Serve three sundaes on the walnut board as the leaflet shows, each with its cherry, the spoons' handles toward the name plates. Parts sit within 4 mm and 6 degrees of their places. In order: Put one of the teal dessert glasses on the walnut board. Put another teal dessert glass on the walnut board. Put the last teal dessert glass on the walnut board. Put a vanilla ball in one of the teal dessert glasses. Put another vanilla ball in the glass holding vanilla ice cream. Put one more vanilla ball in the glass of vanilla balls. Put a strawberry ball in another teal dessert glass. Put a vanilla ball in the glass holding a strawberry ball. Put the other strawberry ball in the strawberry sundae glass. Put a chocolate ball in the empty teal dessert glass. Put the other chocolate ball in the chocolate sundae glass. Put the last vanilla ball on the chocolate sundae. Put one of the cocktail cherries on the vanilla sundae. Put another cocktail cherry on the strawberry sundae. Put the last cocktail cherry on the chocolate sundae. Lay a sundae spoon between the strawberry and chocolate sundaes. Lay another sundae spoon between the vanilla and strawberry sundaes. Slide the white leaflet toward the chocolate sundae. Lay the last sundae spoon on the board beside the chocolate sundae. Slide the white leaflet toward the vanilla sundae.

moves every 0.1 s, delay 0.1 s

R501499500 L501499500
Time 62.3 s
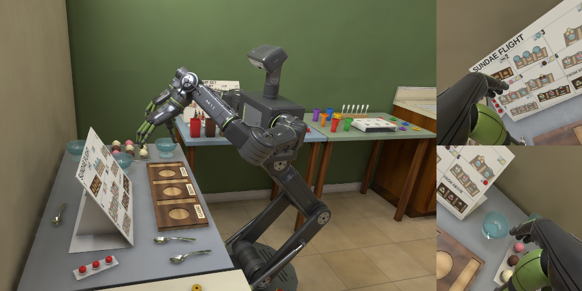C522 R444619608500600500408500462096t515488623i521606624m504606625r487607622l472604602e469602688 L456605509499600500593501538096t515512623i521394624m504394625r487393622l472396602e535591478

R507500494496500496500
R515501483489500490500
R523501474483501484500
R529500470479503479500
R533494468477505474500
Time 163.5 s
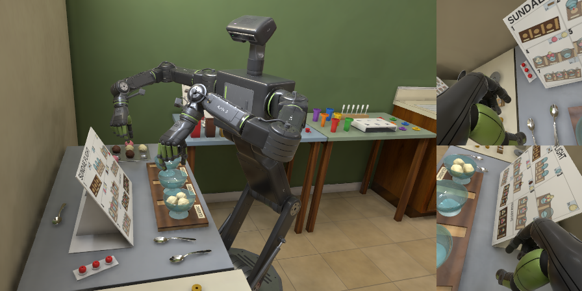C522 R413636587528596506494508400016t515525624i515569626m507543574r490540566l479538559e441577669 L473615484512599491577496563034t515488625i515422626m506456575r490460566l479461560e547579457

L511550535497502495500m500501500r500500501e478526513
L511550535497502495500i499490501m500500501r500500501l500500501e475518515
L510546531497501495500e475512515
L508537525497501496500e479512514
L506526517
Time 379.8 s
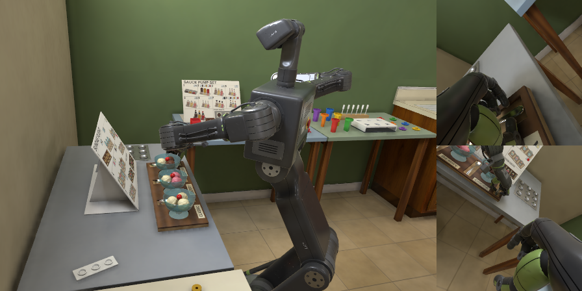C522 R553623651499600500402500479029t515516625i515577626m506543574r490540566l478539559e644563628 L460677614481598503531509405009t517470606i518435608m506457573r490460563l479461558e468604517

Lm500500501r500500502
Ll500500501
L502496499
L504491500t500502501
L507483501
L510476501t499500500
L512469502t500499500
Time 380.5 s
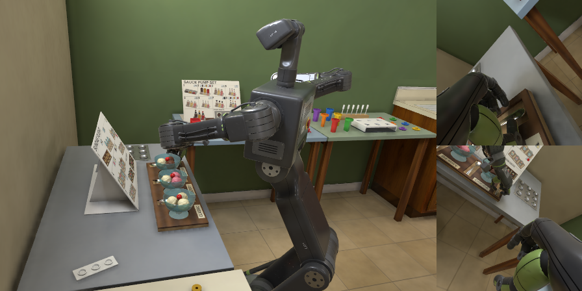C522 R553623651500600500402500479029t515516625i515577626m506543574r490540566l478539559e644563628 L461673614481598503531509405010t518472607i518435608m506457574r490460566l478461560e468603517

L514463503
L513463503
L510468502
L506478500
L503489499
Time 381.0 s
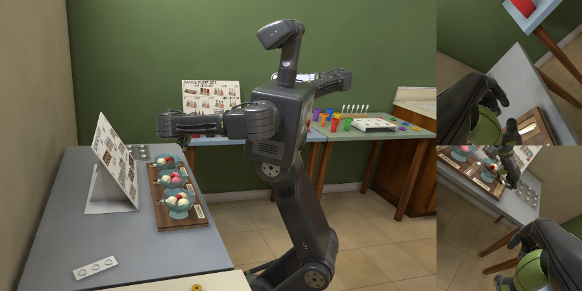C522 R554623651499600500402499479029t515516625i515577626m506543574r490540566l478539559e644563628 L467658616480598504531510405010t518471607i518435608m506457574r490460566l478461560e465594518

hold
hold
hold
Lt500503504i499496506m500500505r500500501
L501499499t500513513i498483515m499496521r500501514l501501504
Lt501525517i499470516m498475542r498489539l501500525
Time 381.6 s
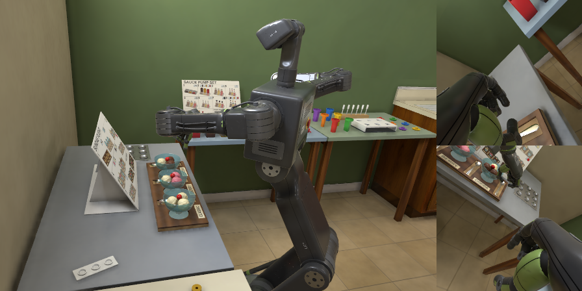C522 R553623651500600500402500479029t515516625i515577626m506543574r490540566l478539559e644563628 L468654616481598503531509405013t518472609i517432612m506457577r490460567l478461560e465592518

Lt499534511i502467508m498451543r497460553l497477546
Lt499528503i504481501m499443527r496436539l492442539
Lt497516499i504490499r499451516l492438516
Lt498507499m500481501r501476501l496463498
Li502498500m500494500r501488498l500487495
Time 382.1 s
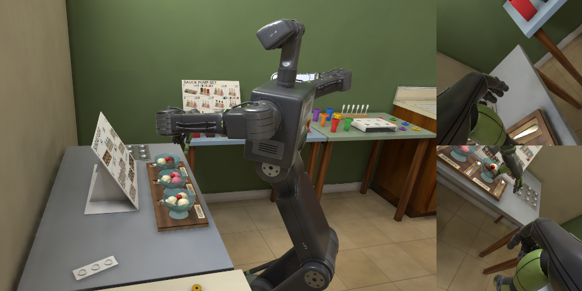C522 R553623651500600500402500479029t515516625i515577626m506543574r490540566l478539559e644563628 L468654616481598503531509405096t516511623i520395624m504397625r487402623l472405607e465592518

Li501500500l501494497
L499497497500499500500t500490501i500505501m500506499r500503499l501505502
L493487490499496498500t500488501i500512501m500512500r500511500l500510504
L485475482498491496500t500485501i500510500m500512500r500511500l500511505
L477465474497487494500t500487500i500508499m500513500r500511500l500513502
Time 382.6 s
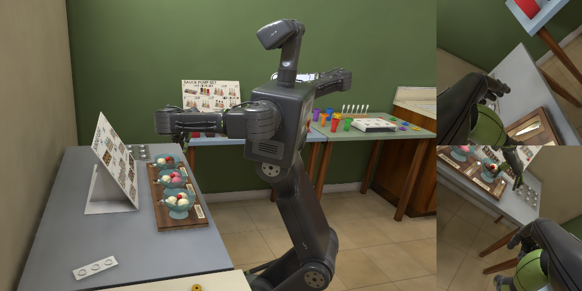C522 R553623651499600500402499479029t515516625i515577626m506543574r490540566l478539559e644563628 L466651614482598502535508407083t515502624i521405627m504403625r488403622l473409608e464591517

L473459468496485492500t500487500i500508499m500512500r500511500l500511500e488480478
L471456466497483491500t500487500i500511500m500512500r500511500l500509499e489479477
L471455465497483491500t500490500i500512500m500512500r500511500l499502499
L471454465497483491500t500497500i500511500m500505500r500505500l500501500
L471455465498482491500t500498500i500505500m500505500r500505500
